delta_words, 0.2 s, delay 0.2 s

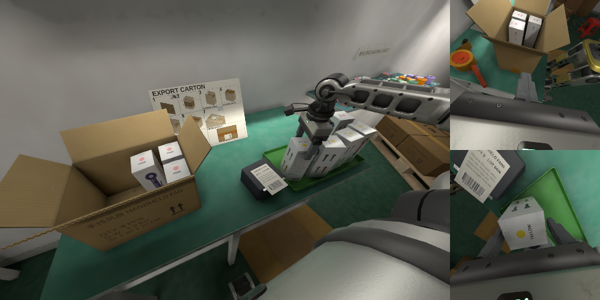R 276 362 392, 0 100 0, 1 0 100, 87. L -522 247 93, 72 58 39, 48 0 -88, 0. Base. Head -26 44. Camera 522, 0 69 72, 100 0 0

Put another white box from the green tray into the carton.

R right 0 close 4 L open 1 B500500500
